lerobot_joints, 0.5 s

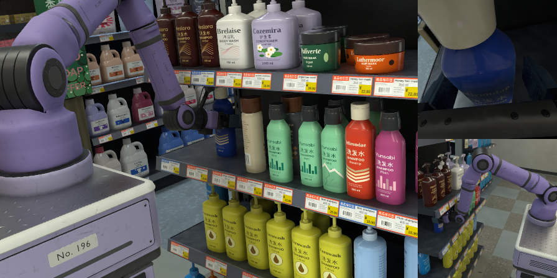R joints -30 62 -13 110 22 -62 8, 918 109 891, 97 0 -26, 0 -100 -1, 94. Camera -150 -972 1251, 65 71 -27, 71 -69 -10
{"j1.pos": -30.4, "j2.pos": 61.8, "j3.pos": -13.3, "j4.pos": 110.0, "j5.pos": 22.0, "j6.pos": -62.4, "j7.pos": 8.2, "grip.pos": 100}

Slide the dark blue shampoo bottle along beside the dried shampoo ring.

{"j1.pos": -30.3, "j2.pos": 62.0, "j3.pos": -13.3, "j4.pos": 109.3, "j5.pos": 21.9, "j6.pos": -61.9, "j7.pos": 8.0, "grip.pos": 62}
